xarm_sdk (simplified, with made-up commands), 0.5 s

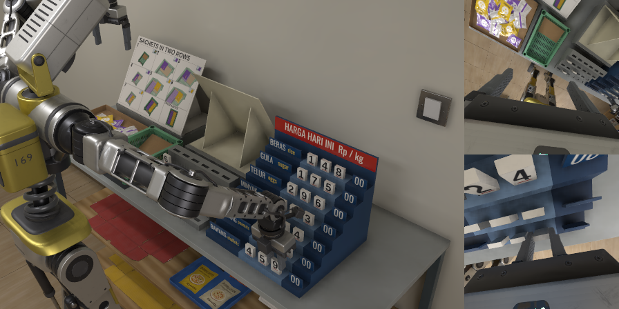R 352 -534 58, 16 0 -99, 1 -100 0, 29. L 402 221 470, 0 0 -100, 30 -95 0, 110. Base. Camera -445 -1208 1043, 59 61 -53, 71 -70 -2
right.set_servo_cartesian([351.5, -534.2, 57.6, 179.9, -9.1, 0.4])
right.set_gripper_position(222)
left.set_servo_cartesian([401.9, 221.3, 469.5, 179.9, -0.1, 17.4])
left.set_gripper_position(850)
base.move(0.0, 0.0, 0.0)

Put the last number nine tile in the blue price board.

right.set_servo_cartesian([351.8, -534.5, 47.1, 179.9, -9.2, 0.4])
right.set_gripper_position(146)
left.set_servo_cartesian([403.0, 220.3, 469.0, 180.0, -0.1, 17.4])
